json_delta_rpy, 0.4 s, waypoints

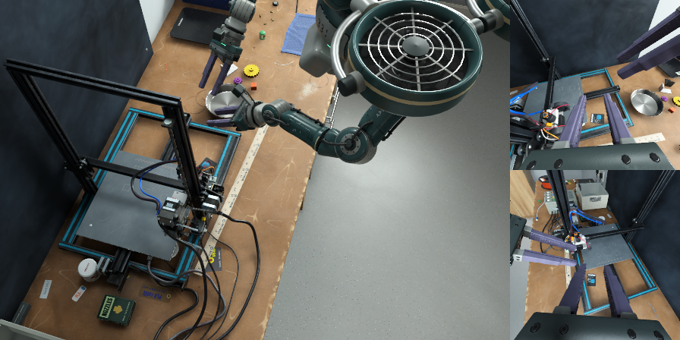R 385 -185 344, 66 31 -68, 42 -91 0, 33. L 406 -108 307, 47 -67 -57, -82 -57 0, 33. Camera 694 712 1472, -22 -46 -86, -88 47 -2

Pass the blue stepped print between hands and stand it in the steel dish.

{"right": {"position": {"x": 0.3, "y": -0.3, "z": -101.1}, "rotation": {"roll": -0.1, "pitch": 0.0, "yaw": 0.0}}, "left": {"position": {"x": 0.0, "y": 0.0, "z": -101.4}}}
